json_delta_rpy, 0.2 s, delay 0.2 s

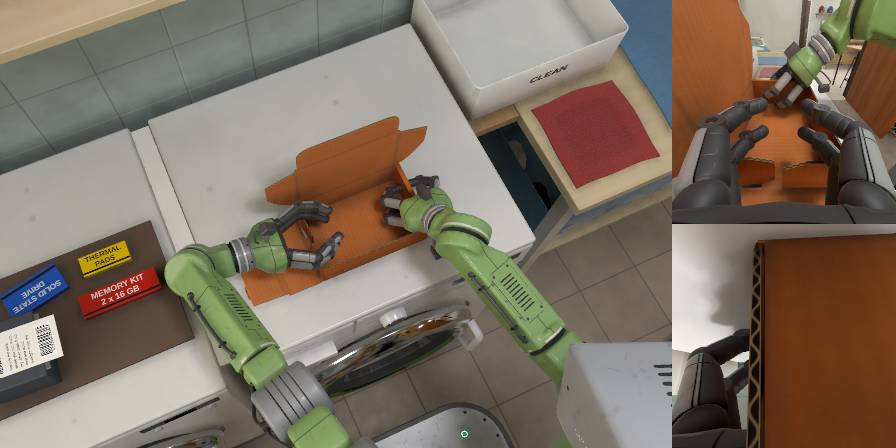R 581 -102 19, 71 2 -70, 0 100 3, 8, tips 19 -15 128, 18 10 125, -18 7 130, -18 -14 131. L 547 66 83, -3 -99 -16, -100 4 0, 35, tips 18 26 146, 18 -26 146, -18 -26 147, -18 25 146. Base. Camera 118 247 1274, 34 -15 -93, -40 -91 0

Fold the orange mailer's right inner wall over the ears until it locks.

{"right": {"position": {"x": 0.8, "y": 1.0, "z": 2.6}, "grip": 0.04}, "left": {"position": {"x": -2.5, "y": 4.4, "z": 11.1}, "rotation": {"roll": -0.3, "pitch": 0.3, "yaw": 0.8}, "grip": 0.29}, "base": {"forward": 0.1, "left": 0.0, "turn_left": 0.1}}
